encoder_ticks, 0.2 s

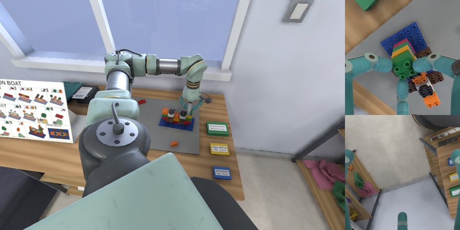R joints 113 35 -79 105 -116 136 114, 426 -153 382, 0 0 -100, 0 100 0, 142, tips 0 -82 147, 71 41 147, -71 41 147. L joints 72 78 -77 106 -128 104 -138, 403 467 113, -1 0 -100, -69 -73 0, 33, tips 0 25 133, 21 -12 133, -21 -12 133. Torso joints 335. Base. Head 59 46. Camera 66 71 611, 35 60 -72, 86 -51 0
3330,2446,1145,3242,725,3600,3348,142,0,-82,147,71,41,147,-71,41,147,2867,2936,1166,3255,596,3233,474,33,0,25,133,21,-12,133,-21,-12,133,335,0,0,2048,2723,2571

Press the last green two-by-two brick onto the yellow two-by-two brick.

3330,2446,1145,3242,725,3600,3348,142,0,-82,147,71,41,147,-71,41,147,2864,2935,1166,3255,596,3230,477,18,0,19,130,13,-8,129,-13,-7,128,335,0,0,2048,2722,2571
